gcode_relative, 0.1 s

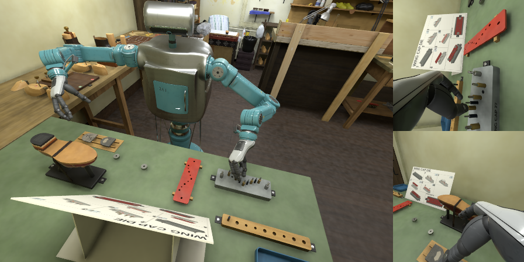R 492 -264 1045, -5 57 -82, 100 9 0, 96, tips 15 -12 123, 21 106 124, 4 106 125. L 529 428 919, 34 38 -86, -84 53 -9, 5, tips 16 -33 125, 16 -61 125, 7 -45 64. Base. Camera 953 332 1478, -73 -16 -66, -26 97 6

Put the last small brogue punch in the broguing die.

T2 G91 G1 X15.3 Y-2.6 Z3.0 A-0.1 B0.0 C2.0 S8.0
T2 M100 (middle) 0.0 0.0 -1.9
